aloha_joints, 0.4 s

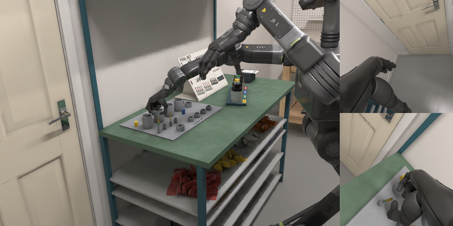R joints 94 15 -112 52 -108 54 -117, 696 -144 104, 0 0 -100, 97 -22 0, 13, tips 18 27 106, 18 67 107, 6 43 74, -10 40 66, -22 39 60. L joints 124 61 -78 111 86 -105 61, 407 294 422, 0 0 -100, -97 -25 0, 96, tips 15 12 123, 21 -106 124, 4 -106 125, -13 -107 122, -28 -104 102. Torso joints 338. Base. Camera 437 1245 668, 13 -92 -37, -99 -12 -5
[2.157, 1.056, -1.366, 1.938, 1.499, -1.839, 1.060, 1.00, 0.015, 0.012, 0.123, 0.021, -0.106, 0.124, 0.004, -0.106, 0.125, -0.013, -0.107, 0.122, -0.028, -0.104, 0.102, 1.640, 0.254, -1.950, 0.903, -1.883, 0.937, -2.049, 0.13, 0.018, 0.027, 0.106, 0.018, 0.067, 0.107, 0.006, 0.043, 0.074, -0.010, 0.040, 0.066, -0.022, 0.039, 0.060, 0.338, 0.000, 0.000, 0.000]

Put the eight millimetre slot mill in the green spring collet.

[2.157, 1.056, -1.366, 1.938, 1.498, -1.839, 1.060, 1.00, 0.015, 0.012, 0.123, 0.021, -0.106, 0.124, 0.004, -0.106, 0.125, -0.013, -0.107, 0.122, -0.028, -0.104, 0.102, 1.627, 0.253, -1.955, 0.899, -1.891, 0.925, -2.042, 0.13, 0.018, 0.027, 0.106, 0.018, 0.067, 0.107, 0.006, 0.043, 0.073, -0.010, 0.040, 0.065, -0.021, 0.039, 0.060, 0.338, 0.000, 0.000, 0.000]
